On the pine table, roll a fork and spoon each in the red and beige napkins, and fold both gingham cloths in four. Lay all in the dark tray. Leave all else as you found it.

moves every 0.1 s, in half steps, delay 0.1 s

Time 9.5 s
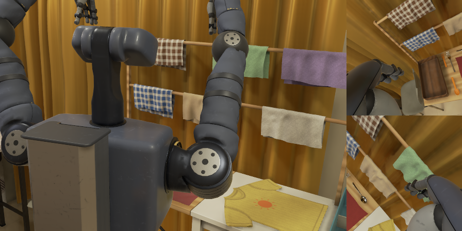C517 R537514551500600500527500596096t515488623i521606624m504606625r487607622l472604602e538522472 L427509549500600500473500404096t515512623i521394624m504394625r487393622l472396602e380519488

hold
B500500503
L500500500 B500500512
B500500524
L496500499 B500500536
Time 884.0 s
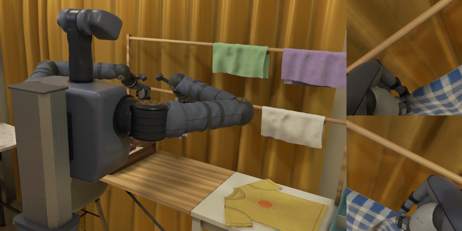C517 R514606613487595528555483582000t514538624i516552626m507545563r490543556l478542551e559577517 L474607639517598508445516418000t513462624i518448626m507455563r490457556l478459551e371564608

R538538488 L536538489496502493500e529516506
R538536488498500499500 L536538489494500495500
R536536489497500497500 L534536490494500495500
R536536489497500497500 L534536490494502495500
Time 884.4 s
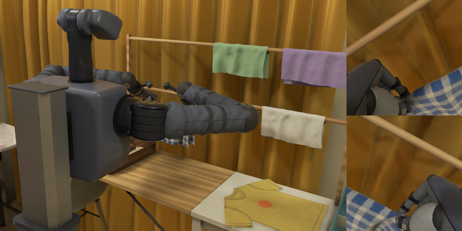C517 R522615610489596526555485582000t514538624i516552626m507545563r490543556l478542551e562581511 L482615637521598504445515418000t513462624i518448626m507455563r490457556l478459551e377568610

R532536488498500499500 L533534490496502495500
R532532488498500499500e508502479 L528532489497500497500
R528530487 L524530489497500497500
R524528489 L520530490
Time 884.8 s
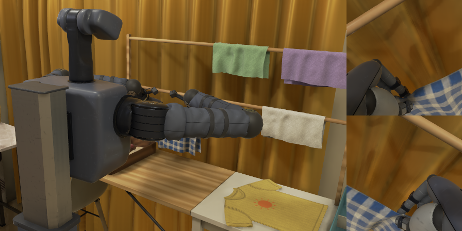C517 R530623607490597523555486582000t514538624i516552626m507545563r490543556l478542551e564583506 L490623634524597500445514418000t513462624i518448626m507455563r490457556l478459551e383573610

R519530488 L519530488
R517528488 L517528488e521508500
R515528489 L516526491
R515526489 L514524492
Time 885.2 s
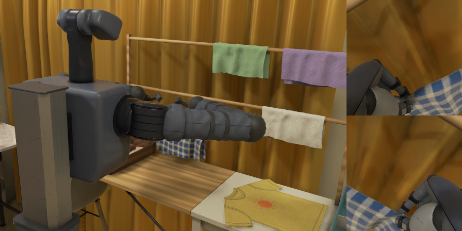C517 R535629605490597523555486583000t514538624i516552626m507545563r490543556l478542551e565585502 L494630632525597500445514418000t513462624i518448626m507455563r490457556l478459551e388576611

R512518492 L508520493
R507512494 L505514494
R503506497 L503506497
hold
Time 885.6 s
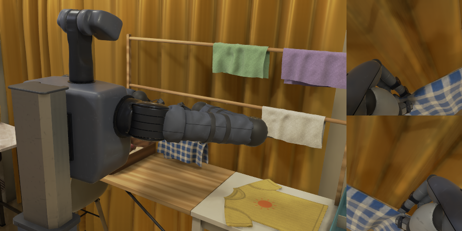C517 R537634603490597523555486583000t514538624i516552626m507545563r490543556l478542551e565587499 L497634630525597500445514418000t513462624i518448626m507455563r490457556l478459551e390579610

hold
L498500501
hold
hold
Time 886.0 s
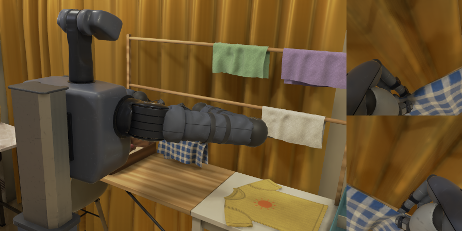C517 R538634603490597523555486582000t514538624i516552626m507545563r490543556l478542551e565587499 L497634630525597500445514418000t513462624i518448626m507455563r490457556l478459551e391579610

hold
hold
hold
hold
